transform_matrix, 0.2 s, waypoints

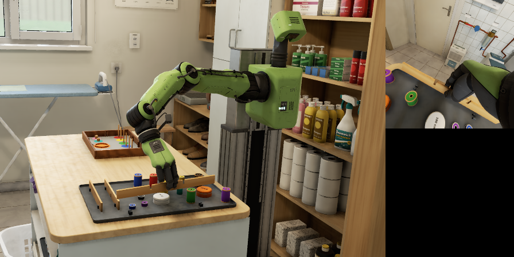R 455 -640 87, -2 25 -97, 100 -3 -3, 1, tips 15 36 124, 23 53 125, 6 51 125, -10 40 59. Base. Camera 1644 -1159 574, -87 43 -24, 43 90 5
matrix: 0.037 0.999 -0.019 0.455 0.968 -0.031 0.250 -0.640 0.249 -0.028 -0.968 0.087; gripper: 0.001; thumb: 0.015 0.036 0.124; index: 0.023 0.053 0.125; middle: 0.006 0.051 0.125; ring: -0.010 0.040 0.059
base: 0.000 0.000 0.000

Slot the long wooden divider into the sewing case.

matrix: 0.044 0.996 -0.077 0.455 0.962 -0.021 0.272 -0.639 0.269 -0.086 -0.959 0.115; gripper: 0.000; thumb: 0.016 0.045 0.122; index: 0.023 0.050 0.124; middle: 0.005 0.047 0.123; ring: -0.010 0.041 0.057
